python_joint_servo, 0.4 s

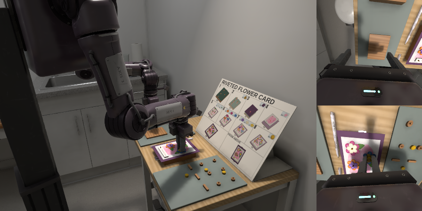R joints 3 10 -16 83 -52 -78 75, 412 -137 46, 1 0 -100, -14 -99 0, 13. L joints 26 17 -35 72 -82 -62 90, 457 125 87, 0 0 -100, -31 -95 0, 110. Torso joints 920. Base. Camera -127 -729 567, 55 75 -37, 79 -61 -6
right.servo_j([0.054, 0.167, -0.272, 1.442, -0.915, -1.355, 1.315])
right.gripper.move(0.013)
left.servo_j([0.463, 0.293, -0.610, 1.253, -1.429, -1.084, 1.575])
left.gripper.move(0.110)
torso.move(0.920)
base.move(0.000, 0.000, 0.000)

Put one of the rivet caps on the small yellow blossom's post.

right.servo_j([0.054, 0.145, -0.242, 1.440, -0.938, -1.378, 1.310])
right.gripper.move(0.028)
left.servo_j([0.461, 0.294, -0.608, 1.257, -1.436, -1.085, 1.582])
